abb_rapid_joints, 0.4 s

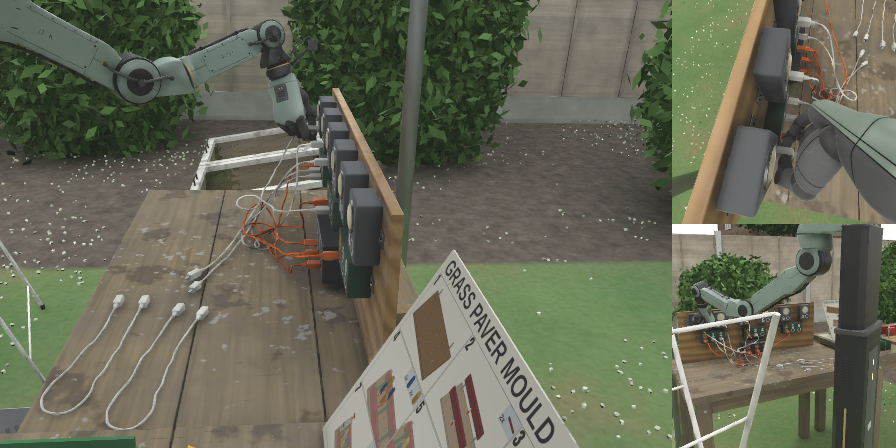R joints 3 51 58 -16 -96 141, 850 -108 217, 67 10 -74, -55 -60 -58, 0, tips 20 42 129, 25 69 133, 8 53 77, -13 51 68. Torso joints 659. Base. Camera -85 -1376 613, 58 72 -38, 79 -62 3
MoveAbsJ [3.5,51.4,58.4,-15.7,-96.3,140.6], vmax, fine, tool0;
g_MoveTo 0.4;
Set_thumb [19.7,41.7,128.5];
Set_index [25.1,69.0,132.7];
Set_middle [7.8,53.4,76.6];
Set_ring [-13.5,51.2,68.1];
Set_torso [658.9];
Set_base [0.0,0.0,0.0];

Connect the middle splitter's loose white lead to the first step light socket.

MoveAbsJ [3.5,51.4,58.4,-15.8,-96.2,140.5], vmax, fine, tool0;
g_MoveTo 17.9;
Set_thumb [22.7,29.8,129.3];
Set_index [21.8,83.4,130.1];
Set_middle [7.8,52.8,89.4];
Set_ring [-13.4,48.8,82.1];
Set_base [-0.2,0.0,0.0];
